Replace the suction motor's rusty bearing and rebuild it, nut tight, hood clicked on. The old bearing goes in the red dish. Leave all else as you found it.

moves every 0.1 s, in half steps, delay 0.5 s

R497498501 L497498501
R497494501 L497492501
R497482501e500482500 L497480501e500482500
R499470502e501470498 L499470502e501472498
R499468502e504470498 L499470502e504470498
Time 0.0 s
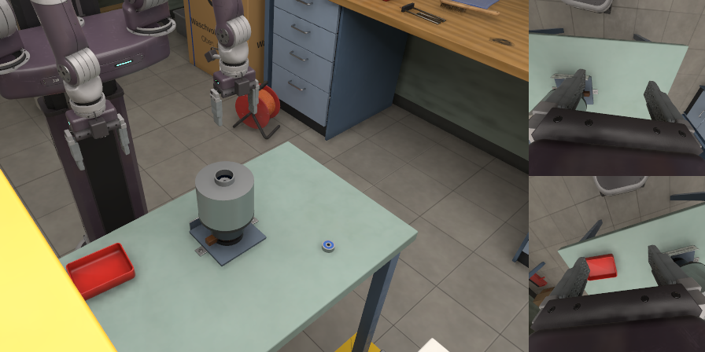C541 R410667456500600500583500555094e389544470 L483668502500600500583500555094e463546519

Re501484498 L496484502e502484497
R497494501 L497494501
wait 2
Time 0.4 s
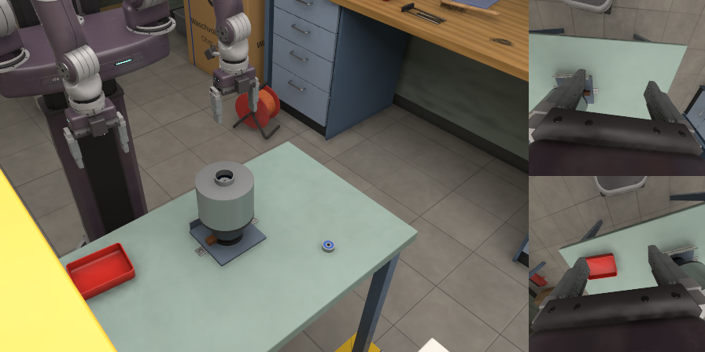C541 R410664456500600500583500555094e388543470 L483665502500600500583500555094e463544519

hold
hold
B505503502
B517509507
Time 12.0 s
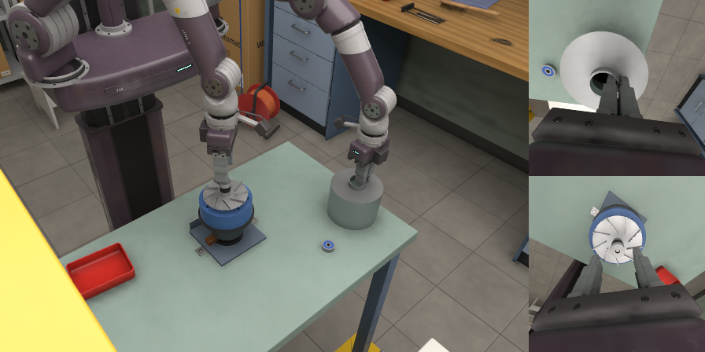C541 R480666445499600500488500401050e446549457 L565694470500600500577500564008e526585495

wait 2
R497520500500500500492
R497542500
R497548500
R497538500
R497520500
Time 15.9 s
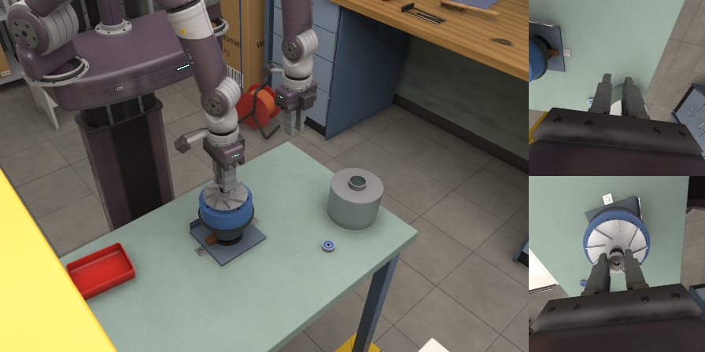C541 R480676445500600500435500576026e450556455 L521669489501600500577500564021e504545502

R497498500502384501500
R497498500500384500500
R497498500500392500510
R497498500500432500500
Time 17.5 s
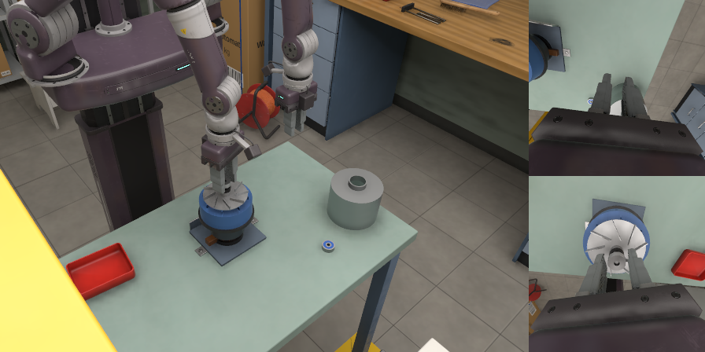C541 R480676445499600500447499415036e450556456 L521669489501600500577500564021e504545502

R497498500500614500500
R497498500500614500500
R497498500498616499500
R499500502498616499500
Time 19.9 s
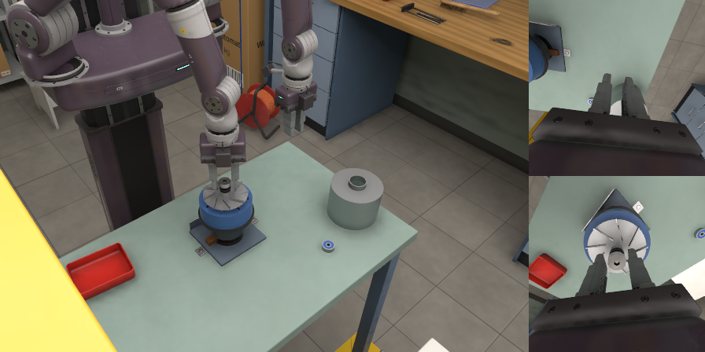C541 R480676445500600499600500498036e449556456 L520669488501600500577500564021e504545502

R497498500500616500500
R497498500500608500500
R497498500498568499500
R497498500498526499500
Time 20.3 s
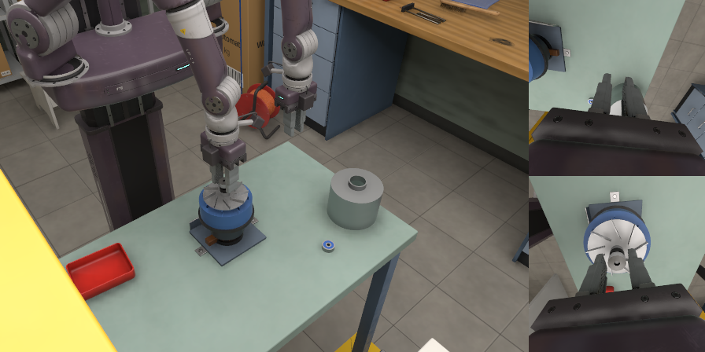C541 R480676445500600499573500431036e449556456 L520669488501600500577500564021e504545502

hold
R497498500500500500464
hold
hold
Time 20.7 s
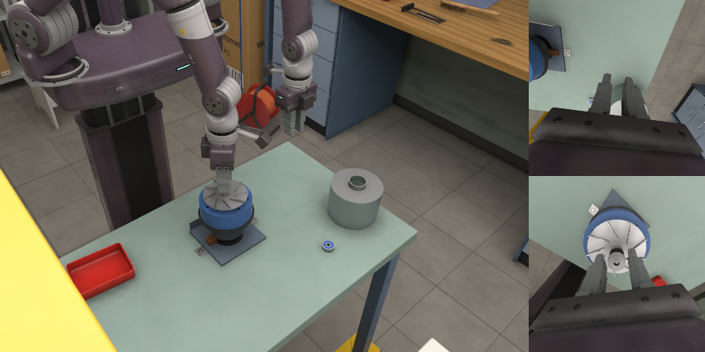C541 R480676445499600500493500400036e449557455 L520669488501600500577500564021e504545502

hold
R497498500500492500500
R498498499500454500500
R498498499500410500500
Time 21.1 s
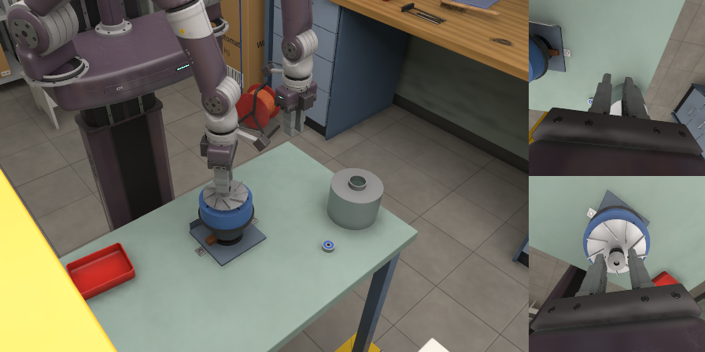C541 R480676445500600500488500401026e449557456 L520669488501600500577500564021e504545502

R499498502500388500500
R499498502500384500500
R499498502502384501500
R499498502502384501500
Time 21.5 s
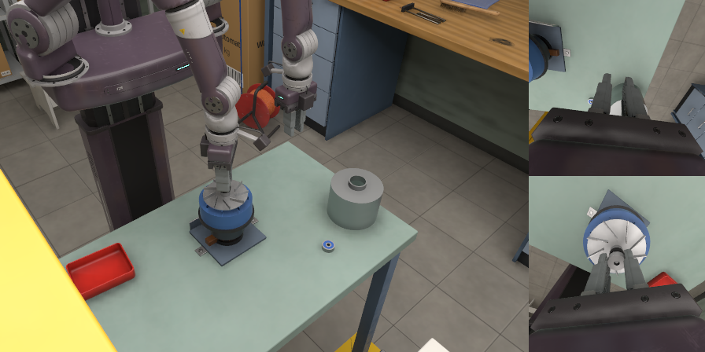C541 R480676445500600500493500400025e449557456 L520669488501600500577500564021e504545502

R499498502502386501500
R499498502502386501500
R499498502502384501500
R499498502502384501500
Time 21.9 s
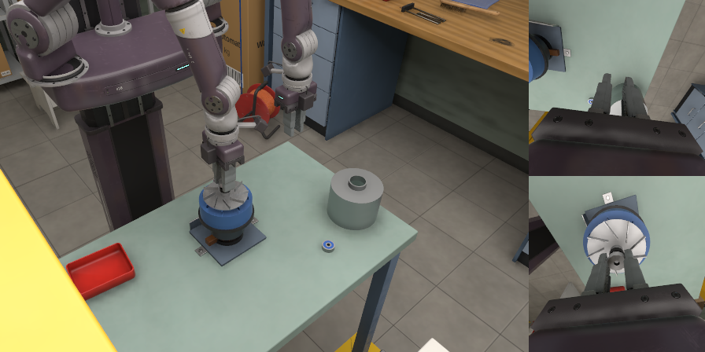C541 R480676445500600499566499425025e449556456 L520669488501600500577500564021e504545502

R496498502502384501500
R496498502502384501500
R496498502502384501500
R496498502502386501500
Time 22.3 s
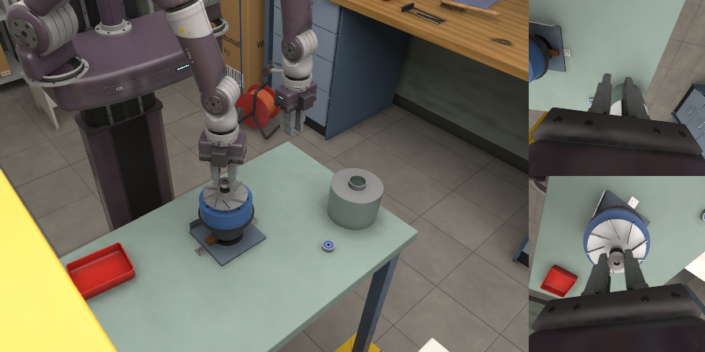C541 R480676445501600499600499498025e449556456 L520669488501600500577500564021e504545502

R496498502500384500500
R496498502500384500500
R496498502502384501500
R496498502502386501500
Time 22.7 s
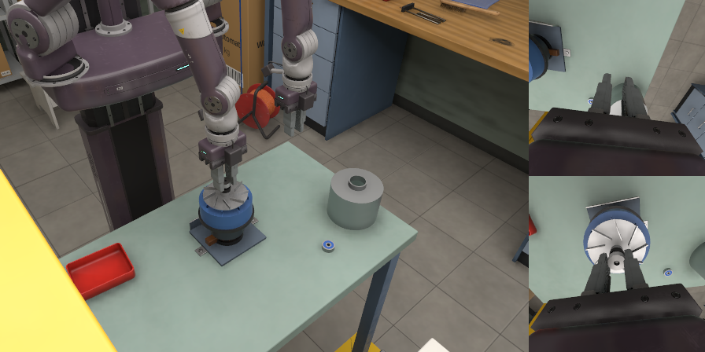C541 R480676445501600500568500573025e449556456 L521669488500600500577500564021e504545502

R496498502502386501500
R496498499502384501500
R496498499502384501500
R496498499502384501500
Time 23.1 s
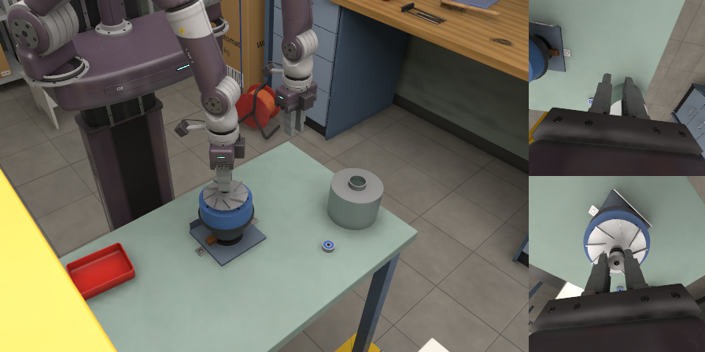C541 R480676445501600500491500600025e449556456 L521669488500600500577500564021e504545502

R496498499502384501500
R496498499502384501500
R496498499500384500500
R497498500500384500500
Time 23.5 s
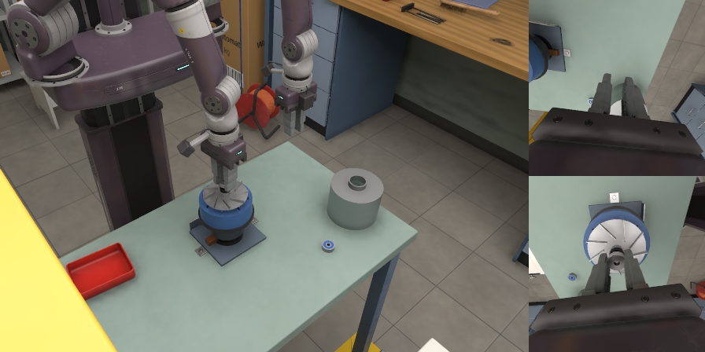C541 R480675445500600500420500560025e449556456 L520669489501600500577500564021e504545502

R498498499500384500500
R498498499500392500511
R498498499500432500500
R497498500500474500500
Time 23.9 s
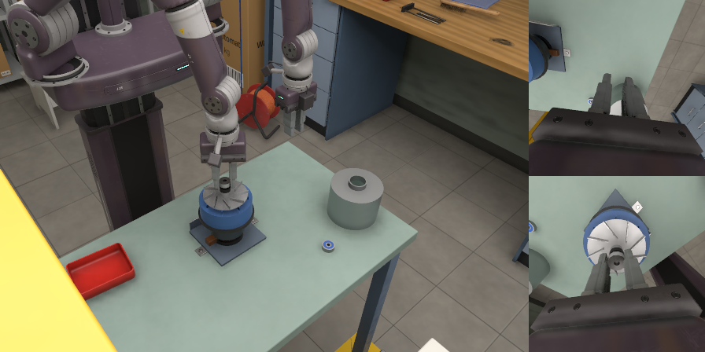C541 R480675445500600500402500481025e449556456 L521669488501600500577500564021e504545502

hold
hold
hold
R497498500500546500500
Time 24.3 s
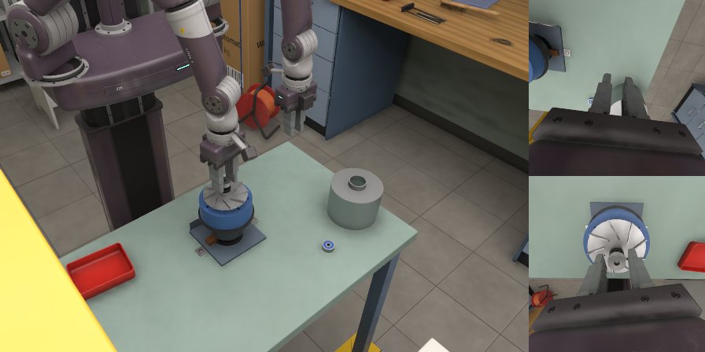C541 R480675445500600500444500417036e449556456 L520669488501600500577500564021e504545502

R497500500500592500500
R497500500500614500500
R499498502500616500500e508498497 Le499500502
R499498502500616500500
R497500500499616502500
